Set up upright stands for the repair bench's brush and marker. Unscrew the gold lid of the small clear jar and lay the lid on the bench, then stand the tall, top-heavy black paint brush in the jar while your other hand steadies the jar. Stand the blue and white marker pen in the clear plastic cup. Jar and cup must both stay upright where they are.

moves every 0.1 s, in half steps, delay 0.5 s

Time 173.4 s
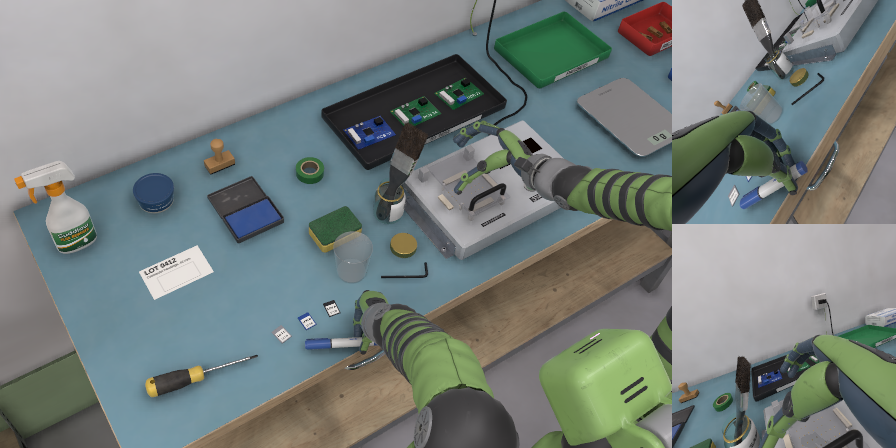C553 R565772492428566521508477597092t515487642i523595643m506594644e637690384 L519809416483598498513500401013t514472647i524445643m507443643e537691321

L485430540521482460500t503486499i498509497
L486436542522482457500
L488440541522482457500
L488444541522482457500
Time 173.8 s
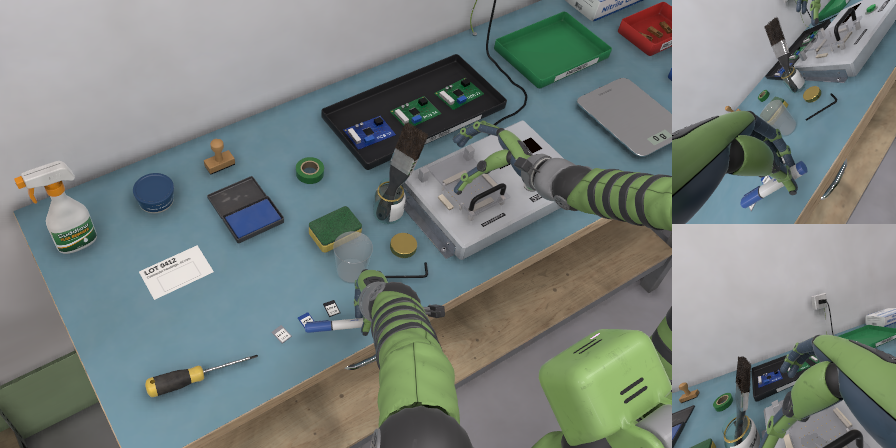C553 R565772492428566521508477597092t515487642i523595643m506594644e637690384 L519793418490599501516503401013t514472647i524445643m507443643e525686314

L488448541522482457500
L488452541522482457500
L488456541524482456500
L490458540524482456500
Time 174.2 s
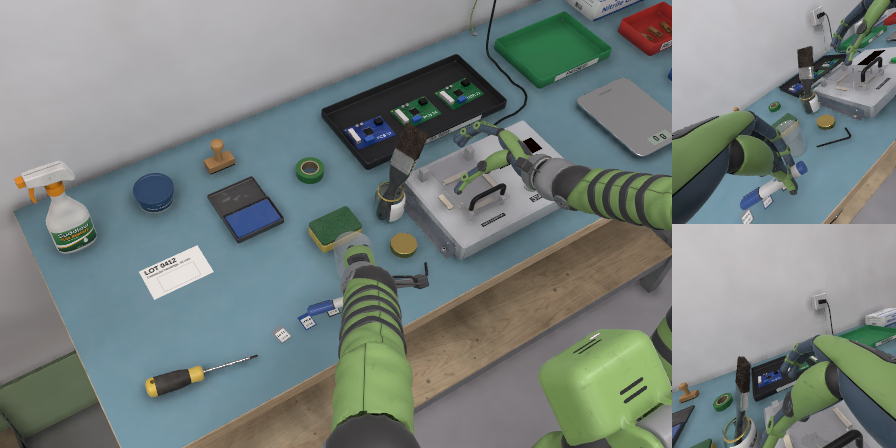C553 R565772492428566521508477597092t515487642i523595643m506594644e637690384 L518782426512599513527509404013t515472647i524444644m507444643e512684310

L490462540524482456500
L490466540522480457500
L490470540522480457500
L492474539522482457500
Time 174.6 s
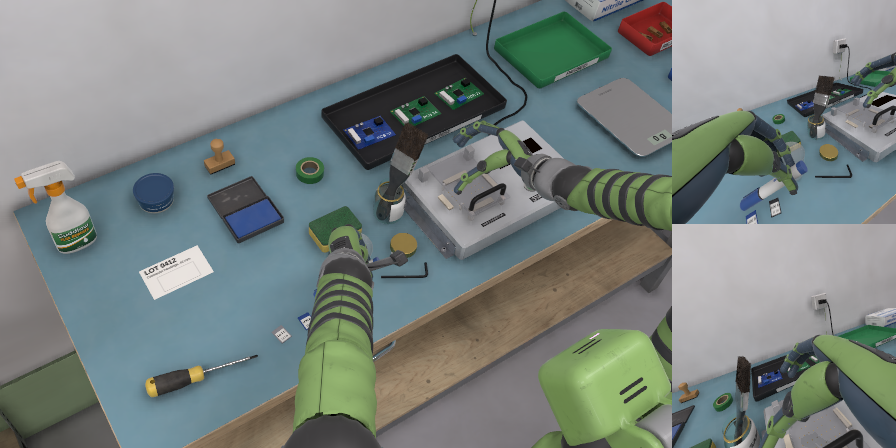C553 R565772492428566521508477597092t515487642i523595643m506594644e637690384 L517774433532591526539513409013t515472647i524444644m507444643e503684310

L492478539522482457500
L492482539522482457500
L494484540523482454500
L494488540524482456500
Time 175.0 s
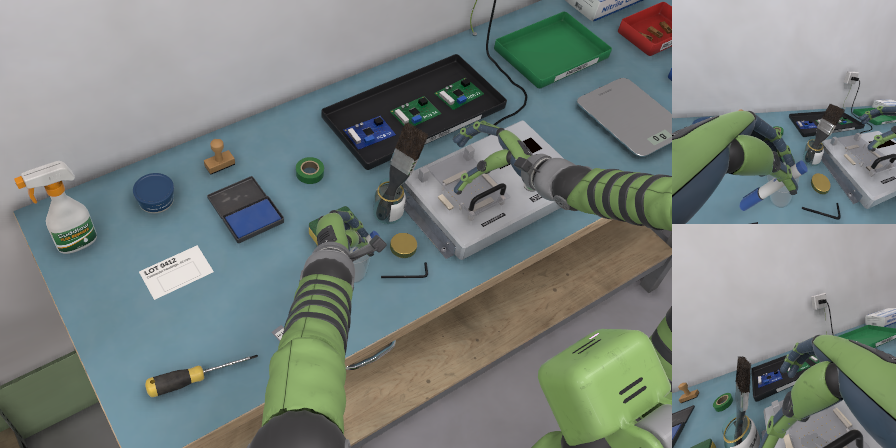C553 R565772492428566521508477597092t515487642i523595643m506594644e637691384 L517767441549577541551513415013t515472647i524444644m507444643e495685311

L494492540522482457500
L494494536519484460500e500516548
R500496496 L496498530517486466500
L498498521513490476500
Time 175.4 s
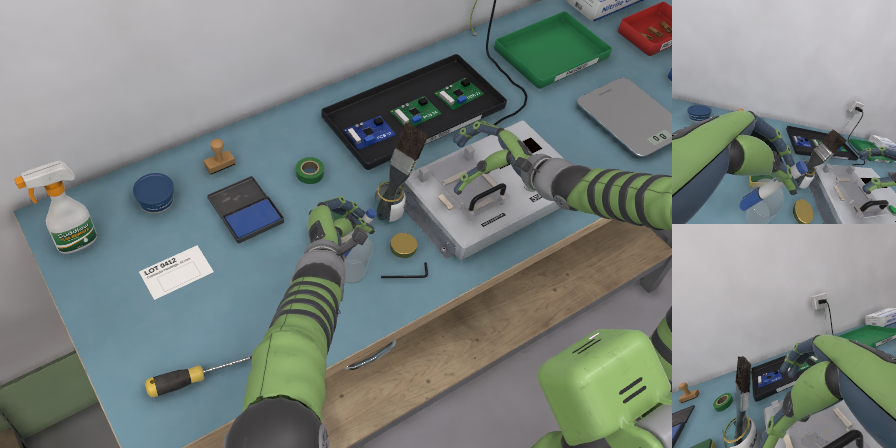C553 R565772492428566521508477597092t515487642i523595643m506594644e637691384 L516763449560558555562509422013t515472647i524444644m507444643e489687316

hold
hold
L499498498
hold
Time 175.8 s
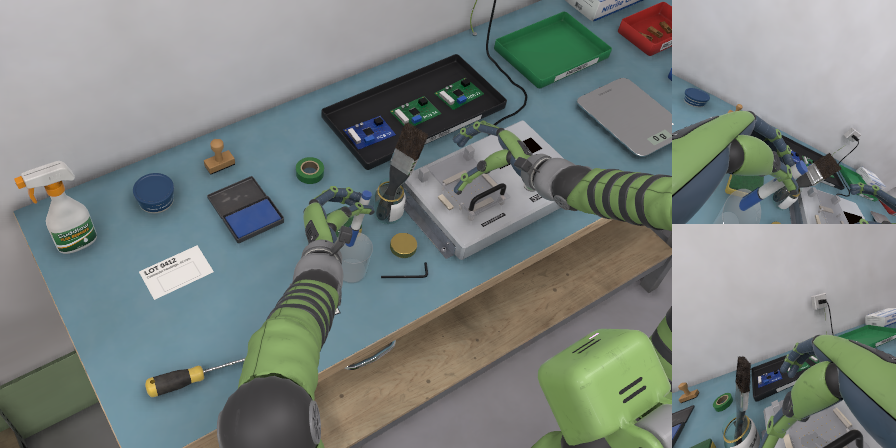C553 R565772492428566521508477597092t515487642i523595643m506594644e637691384 L515761456565536567571503429013t515472647i524444644m507444643e486689323

hold
L498518492503500501500
L498542486505502502500
L501568488503502505500
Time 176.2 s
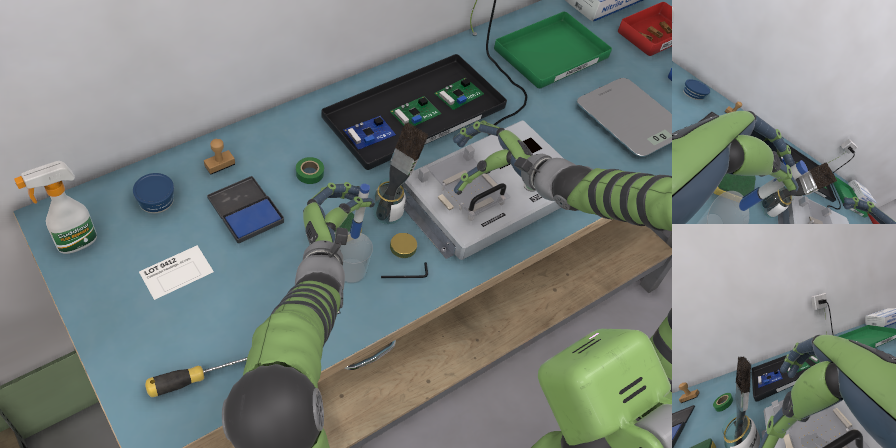C553 R565772492428566521508477597092t515487642i523595643m506594644e638691384 L515760459565528570573500432013t515472647i524444644m507444643e487691327

L505580496497502508500
L511582506489500514500
L514576511481500520500
L516562515475500522500
L515550513475500522500
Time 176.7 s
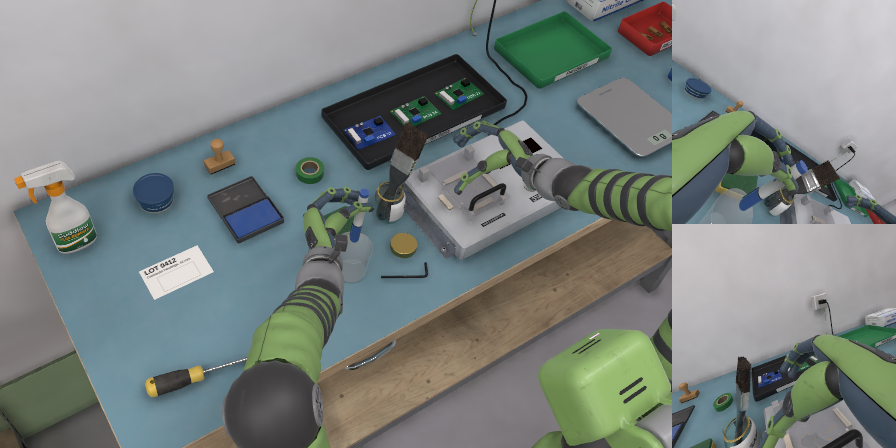C553 R565772492428566521508477597092t515487642i523595643m506594644e638691384 L515764458565527571573502432013t515472647i524444644m507444643e487691328

L510540508483500516500
L505534502
L502522499
hold
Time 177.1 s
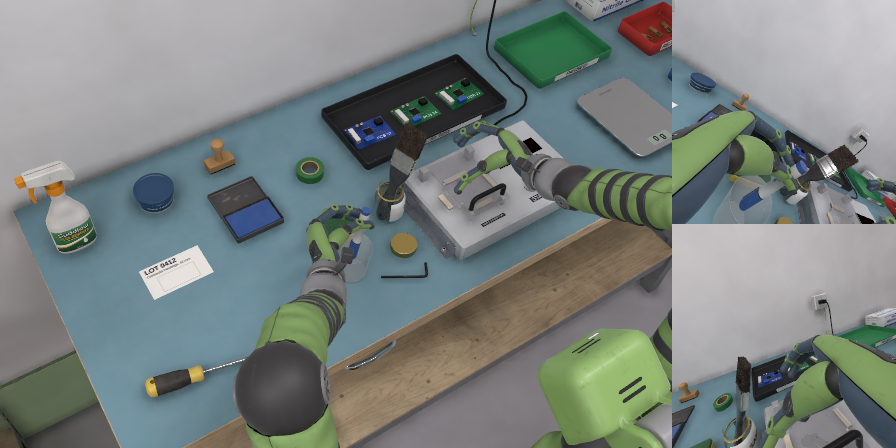C553 R565772492428566521508477597092t515487642i523595643m506594644e638691384 L517778459563537568572503431013t515472647i524444644m507444643e489694336

hold
L498500496
hold
hold
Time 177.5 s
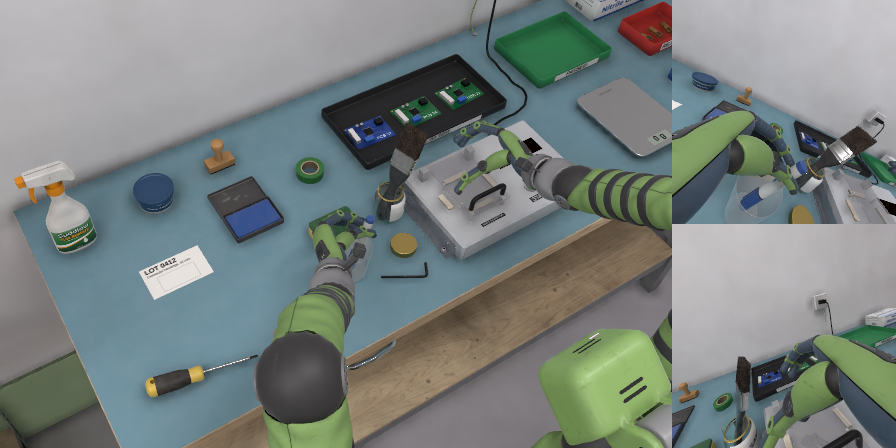C553 R565772492428566521508477597092t515487642i523595643m506594644e638691384 L518785460560548564572503431013t515472647i524444644m507444643e494695339

hold
L499500498
L499502498t502489500i498507498m499504499
Lt501496500i499502499m500501499
Lt500501500i500499500m500499500
Lt500502500
Lt500502500i500499500m500498500
Lt500502500i500498500m500497500
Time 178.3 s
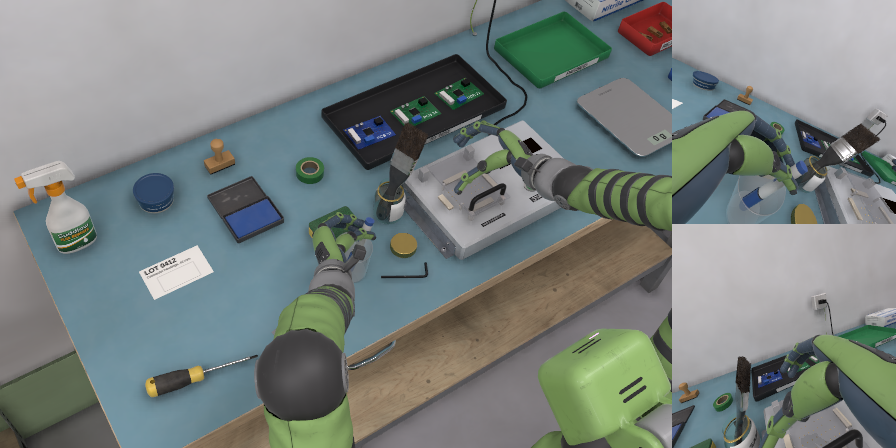C553 R565772492428566521508477597092t515487642i523595643m506594644e638691384 L518786460560548564572503431013t515472647i524444644m507444643e494695340

Lt500506500i500494500m500494500
Lt500512500i500490500m500490500
Lt500513500i500489500m500490500
hold
